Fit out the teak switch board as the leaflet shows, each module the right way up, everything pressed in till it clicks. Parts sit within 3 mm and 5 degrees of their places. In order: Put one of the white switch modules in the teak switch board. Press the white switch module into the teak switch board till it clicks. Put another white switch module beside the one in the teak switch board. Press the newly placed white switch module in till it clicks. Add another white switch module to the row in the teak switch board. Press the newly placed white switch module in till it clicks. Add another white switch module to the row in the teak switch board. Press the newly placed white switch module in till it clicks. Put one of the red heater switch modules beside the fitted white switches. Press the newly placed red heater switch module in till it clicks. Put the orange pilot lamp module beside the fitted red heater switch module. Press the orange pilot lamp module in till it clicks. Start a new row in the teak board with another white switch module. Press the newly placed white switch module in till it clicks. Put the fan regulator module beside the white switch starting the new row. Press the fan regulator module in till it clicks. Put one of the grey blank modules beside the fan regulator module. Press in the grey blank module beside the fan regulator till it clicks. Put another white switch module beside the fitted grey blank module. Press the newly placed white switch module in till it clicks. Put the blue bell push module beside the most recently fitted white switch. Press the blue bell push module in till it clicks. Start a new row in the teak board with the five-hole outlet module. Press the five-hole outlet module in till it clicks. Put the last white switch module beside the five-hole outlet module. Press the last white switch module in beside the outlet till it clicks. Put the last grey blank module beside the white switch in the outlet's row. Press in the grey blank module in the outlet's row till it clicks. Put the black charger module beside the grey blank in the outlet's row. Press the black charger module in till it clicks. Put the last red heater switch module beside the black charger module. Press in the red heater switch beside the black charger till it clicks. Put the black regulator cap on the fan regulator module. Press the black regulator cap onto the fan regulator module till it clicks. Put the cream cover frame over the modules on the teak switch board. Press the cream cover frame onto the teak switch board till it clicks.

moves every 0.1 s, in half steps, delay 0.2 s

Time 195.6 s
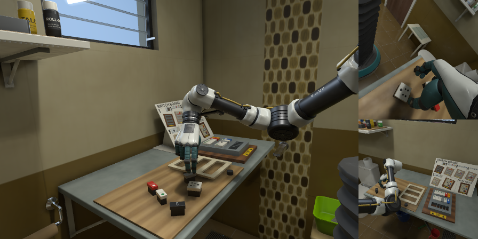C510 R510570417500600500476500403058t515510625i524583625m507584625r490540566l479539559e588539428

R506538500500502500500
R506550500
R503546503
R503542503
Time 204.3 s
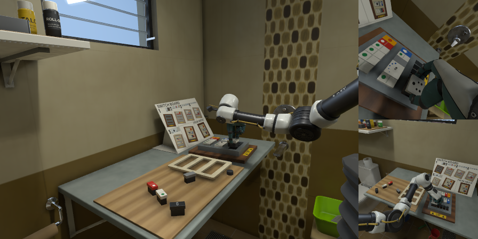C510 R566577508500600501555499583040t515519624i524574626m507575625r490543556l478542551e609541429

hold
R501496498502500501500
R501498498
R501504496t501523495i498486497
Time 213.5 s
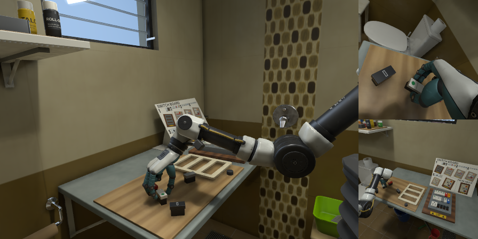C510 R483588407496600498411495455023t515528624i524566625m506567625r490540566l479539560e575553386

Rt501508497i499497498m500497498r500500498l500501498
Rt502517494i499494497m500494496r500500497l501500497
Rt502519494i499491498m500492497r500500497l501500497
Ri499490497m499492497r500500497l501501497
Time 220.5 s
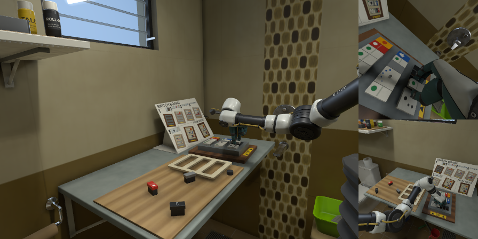C510 R571580515503600504555495584021t514529624i524565625m506566625r490543556l478541551e609540430

R513462513497500503500t501495500r500499505l500499503
R521478526492500504500r500499503l501499505
R522494528492500504500r500500502
R513502517t500500501r500500502l501499504
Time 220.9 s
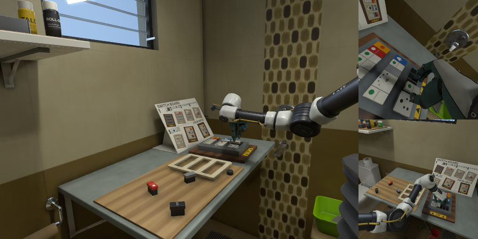C510 R573575517501600502555498584035t515521624i524572625m506572625r490541561l478540556e610537432

R506510506499500502500r500500502l500500502
R503516499r500500502
R501522496500500500500r500500502
R501528496r500500502
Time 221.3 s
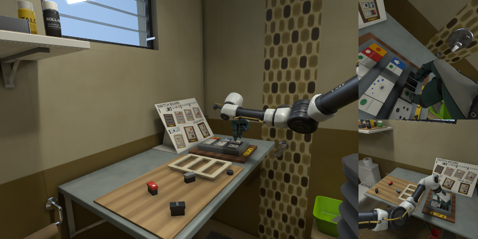C510 R574577520500600500555500584036t515521625i524572625m506572625r490541563l478539559e610535433

R501530496r500500502
R503532497t499502499
R504536495
R503532497
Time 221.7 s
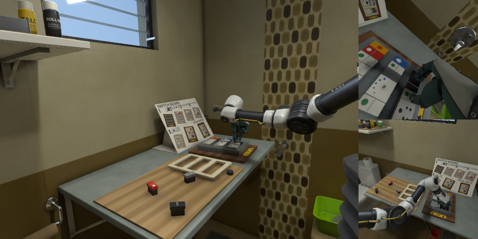C510 R574581520499600500555500584036t515521624i524572625m506572625r490541566l478539559e608536432

R502532494
Rt501503501
hold
Rt501503501
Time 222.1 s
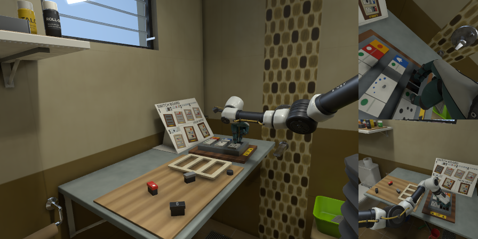C510 R574581520498600500554501584036t514520623i524572625m506572625r490541566l478539559e607535432

Rt502504501
R502520494
R502496494
R499466491502496494500t502504501
R492432485503490497500t501504501
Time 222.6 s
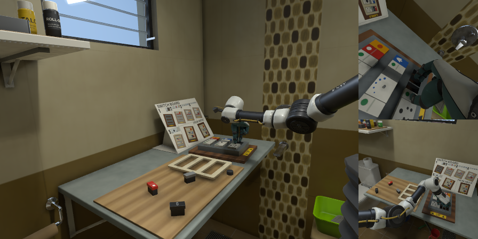C510 R574581520498600499555502584036t515521624i524572625m506572625r490541566l478539559e608535433

R479424468503476499500t499500500
R463450446503456499500t499498499
R449480431501442498500
R443494429500436500500
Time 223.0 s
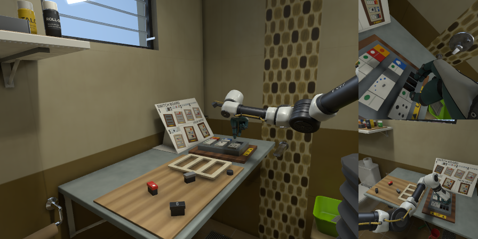C510 R571571517500600500545500589033t516524625i524572625m506572625r490541566l478539559e617535434

R442498431497434501500t500499500
R442498431497434501500
R442496431499434502500
R441496430499434502500
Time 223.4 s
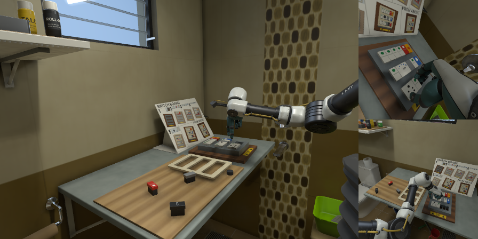C510 R562570505501600500508500600035t515522624i524572625m506572625r490541566l478539559e626536434

R441496430500434500500
R441496430500434500500
R441498430499434502500
R440498432497436501500
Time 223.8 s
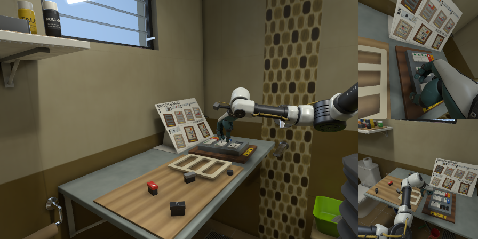C510 R549570489501600501459500591035t515522624i524572625m506572625r490541566l478539559e632536434

R440496432497436501500
R441496430499436502500
R442496431499434502500
R442496431500434500500
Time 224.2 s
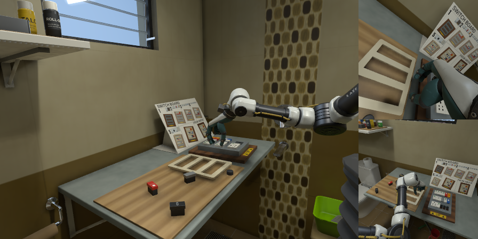C510 R537570476501600500423500564035t515522624i524572625m506572625r490541566l478539559e629540431

R442496431500436500500
R442498431500436500500
R441498430499434502500
R442496431499434502500
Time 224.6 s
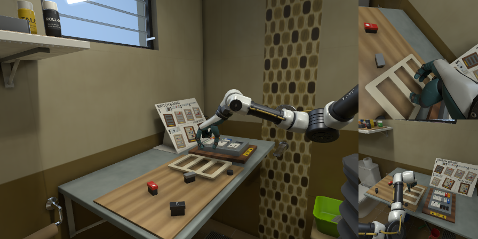C510 R526570462501600500403500524035t515522624i524572625m506572625r490541566l478539559e618545427

R442496431500436500500
R442496431500436500500
R449496437500442500500
R462496450500454500500
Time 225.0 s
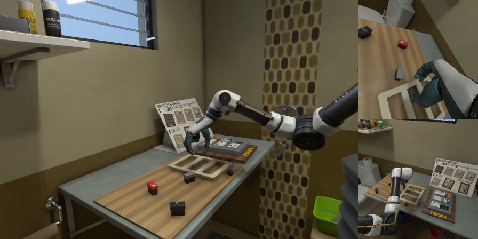C510 R516570451500600500401500485035t515522624i524572625m506572625r490541566l478539559e606547422

R477496467500472500500
R492496485499486502500
R499494496
hold
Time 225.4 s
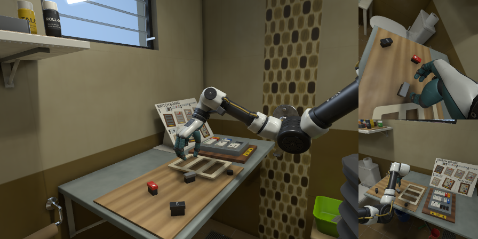C510 R507570440500600500411500454035t515522624i524572625m506572625r490541566l478539559e592547416

R501496498
hold
hold
R503514497t500489500i500512500m500511500
R503530497
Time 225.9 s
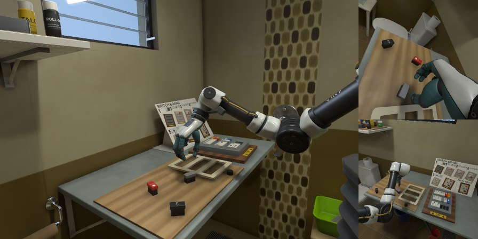C510 R507570440500600500412500452035t515522624i524572625m506572625r490541566l478539559e592546416

R503540497501498498500t500491500
R503534499i500502500
R503532499
R503530497
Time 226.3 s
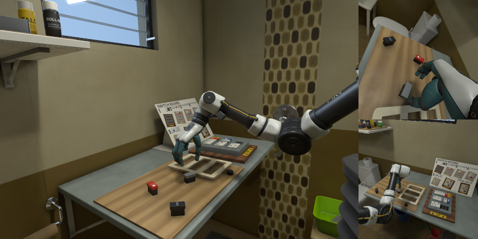C510 R507575440500600500412500452056t515512624i524583625m506583625r490541566l478539559e592548415

R501528496
R501526496
R501522498
R501520498
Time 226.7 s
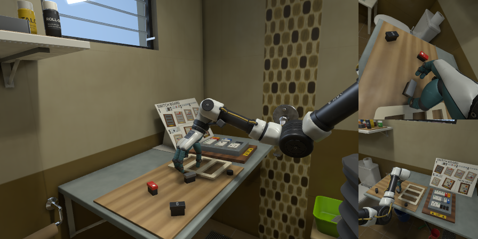C510 R507582440500600500412500452057t515510624i524583625m506583625r490541566l478539559e593549413

R501518498
R503516497
hold
R501500498
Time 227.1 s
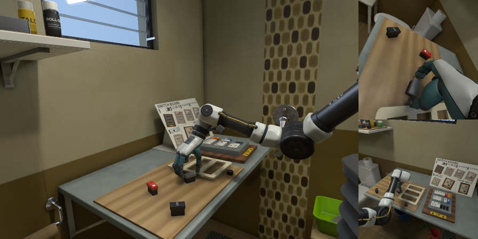C510 R507587440501600500412500452057t515510624i524583625m506583625r490541566l478539559e593550412

hold
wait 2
Rt500513500i500488500m500488500
hold
Rt500507500i500492500m500492500
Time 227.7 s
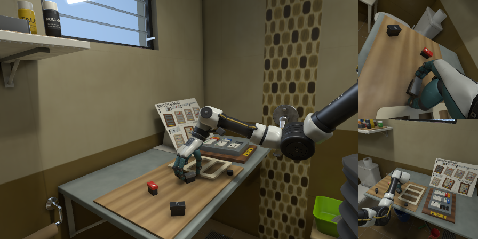C510 R507588440500600500412500452057t515510624i524583625m506583625r490541566l478539559e593550412

Rt500506499i499499499m500499499
Rt501516497i499495499m500495498r500500497l501500498
Rt502525494i499490498m500491497
Rt502522495m500489497r500500497l501500497
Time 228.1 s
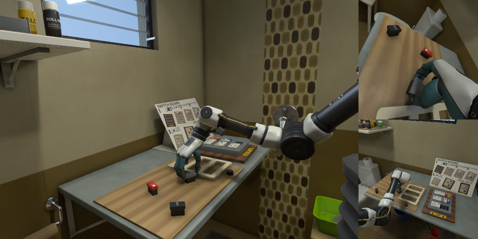C510 R507588440500600500412500452042t515518625i524574626m506575626r490541566l478539559e593550412

Rt502524494i499486497m500486496r500500497
Rl501500498
Rr500500497l500500498
hold
Rr500501497l500500498
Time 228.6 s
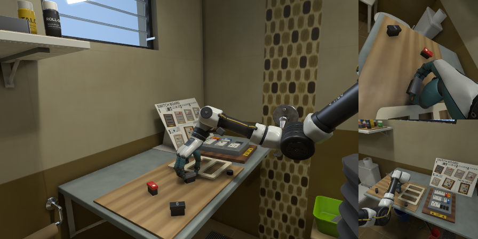C510 R507588440500600500412500452039t515520624i524574625m507574625r490541561l479539555e593550412

R503486497
R503466497r500501498l500501498
R501442498
R500418500
R503418509500508500500r499501499l500501499
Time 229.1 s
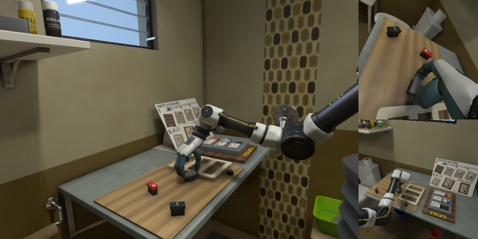C510 R507586440500600500412500452039t515520624i524574625m507574625r490541558l479540553e593550412

R507434525500524500500
R513460544500542500500
R514480555500552500500
R515492564500558500500
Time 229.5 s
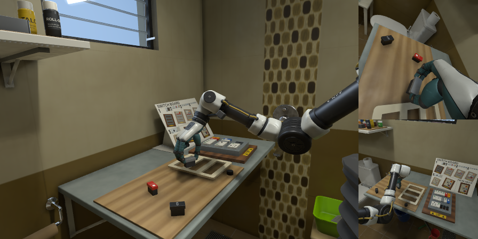C510 R508572443500600500409500458039t515520624i524574625m507574625r490542556l478541551e593547417

R513496563500558500500
R515496564502558501500
R516496562502556501500
R514496555502550501500
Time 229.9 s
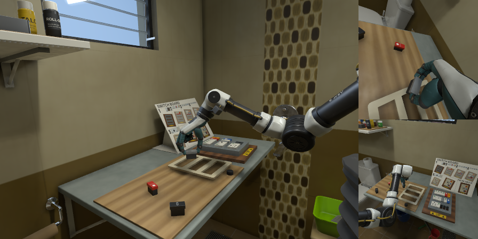C510 R510570457500600499400500500039t515520624i524574625m507574625r490542556l478541551e599547420

R510498541500538500500
R507498523501524498500
R504496508503512499500
R502496501502504501500
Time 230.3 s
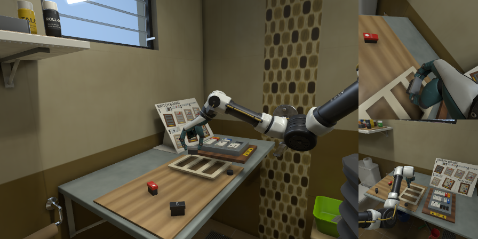C510 R513570467500600499405501530039t515520624i524574625m507574625r490542556l478541551e600546421

R501496496
hold
hold
B499495496
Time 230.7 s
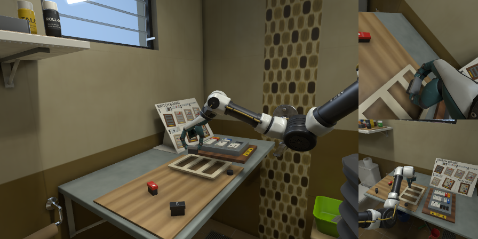C510 R513570468500600500406500533039t515520624i524574625m507574625r490542556l478541551e600546421

B497487488
B495479480
B492471473
B490465467
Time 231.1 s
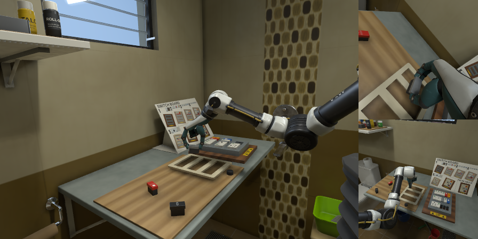C510 R517570472500600500406500535039t515520624i524574625m507574625r490542556l478541551e606546425

B489460463
B489459462
B489460462
B490463465
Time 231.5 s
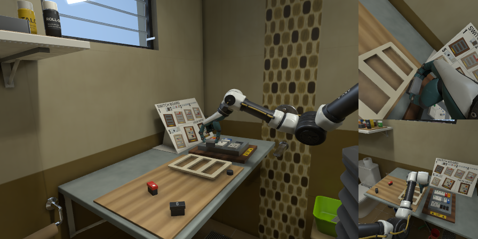C510 R542570496500600500410500544039t515520624i524574625m507574625r490542556l478541551e626546440

B492467469
B494474475
B495482483
B497491491
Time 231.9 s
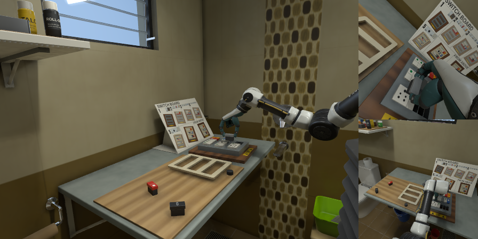C510 R565570513500600500415500552039t515520624i524574625m507574625r490542556l478541551e640547449

hold
hold
hold
hold
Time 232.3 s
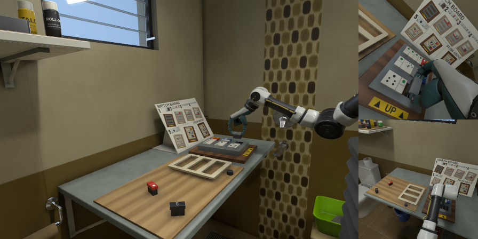C510 R574570519500600500416500555039t515520624i524574625m507574625r490542556l478541551e647547452

hold
hold
hold
hold
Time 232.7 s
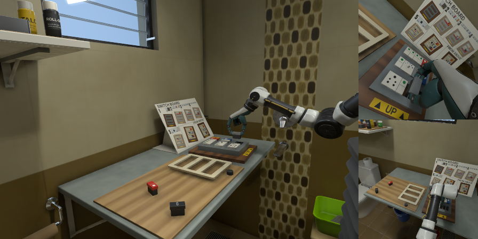C510 R574570519500600500417500555039t515520624i524574625m507574625r490542556l478541551e647546452

R501516498
R501534503
R504542501
R502528501
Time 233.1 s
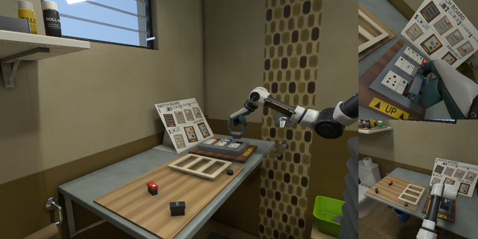C510 R574572519500600500416500555039t515520624i524574625m507574625r490542556l478541551e647547451

R501514498
hold
hold
R501496496i499488498m499487496r500501499
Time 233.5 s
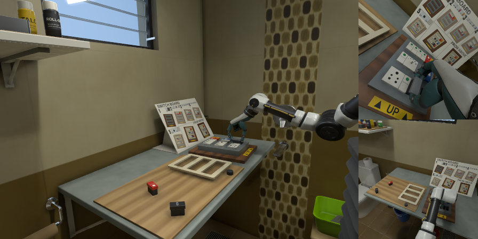C510 R574578520500600500416500555039t515520624i524574625m507574625r490542556l478541551e647548450

hold
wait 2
R501500498
R501506498
R501512498
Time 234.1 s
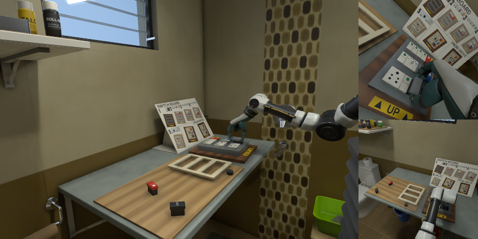C510 R574578520500600500416500555039t515520624i524574625m506574625r490543556l478541551e647548450

R501518496
R501516496
hold
hold
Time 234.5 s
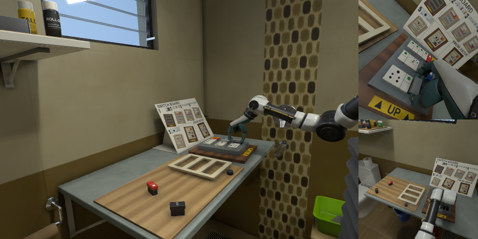C510 R574581520500600500416500555039t515520624i524574625m506574625r490543556l478541551e647549449

hold
R501500496t501513498i499494499m500494499
R501494496t500501500i500499500m500499500
Rt500498500i500502500m500502500
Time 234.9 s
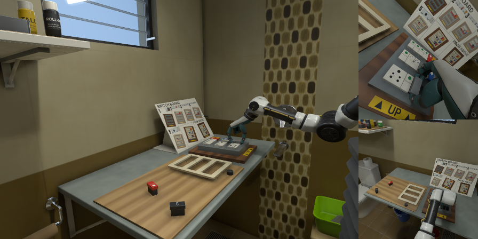C510 R574582520500600500416500555039t515520624i524574625m506574625r490543556l478541551e647549449

R501490496t500496500i500504500m500504500
R501474496t500491500i500509500m500509500r500499502l500500502
R505460497r500497503l500499504
R526464490t500496500i500504500m500504500r500498506l500499503
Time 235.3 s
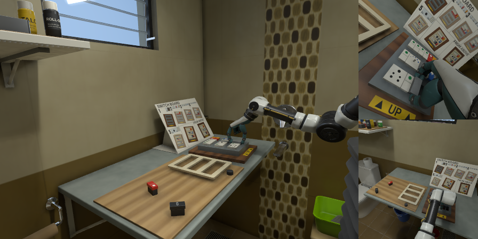C510 R574581519500600500416500555047t515516625i524578625m506578625r490543556l478541551e648549450

R546480481r500499503l501498505
R547496479r500500502l501500503
R532502485r500500502l501500502
R513510492l500500502
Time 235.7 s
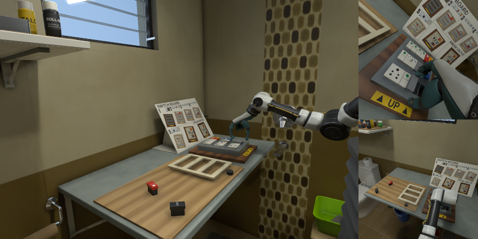C510 R579576518500600500417500555058t515510625i524584626m506584625r490540561l478540556e655548451

R504516495r500500502
R499520497r500500502
R501524498r500500502
R503528497i500499500r500500502
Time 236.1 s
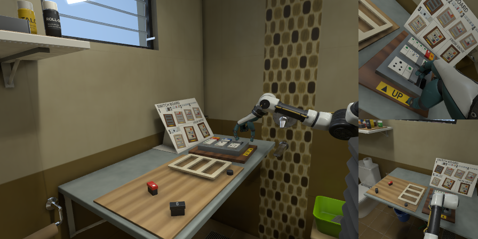C510 R583578516500600500416500555058t515510625i524584626m506584625r490540563l478540559e661549451

R503534497499500497500
R503538497r500500501
R503540497i500499501
R503532497
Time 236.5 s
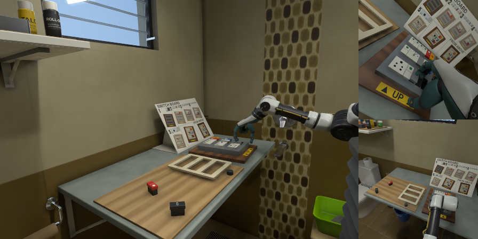C510 R582580517497600502416497555058t515510625i524584625m506584625r490540565l478540559e661549450

hold
hold
R504510495i500501501
R504486495
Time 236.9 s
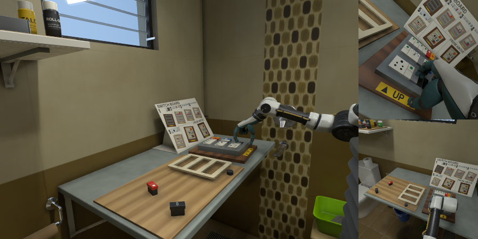C510 R582581517496600502416495555058t515510625i524582625m506584625r490540566l478540559e661550450

R498454493
R486426485
R465432459501498498500
R444462433501496498500
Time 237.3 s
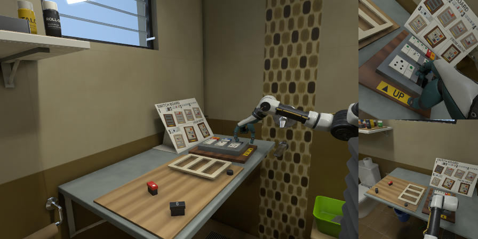C510 R583578516499600500416499555058t515510625i524584626m506584625r490540566l478540559e661549451

R429486420
R425494419500496500500
R425496421500496500500
R430498423500496500500
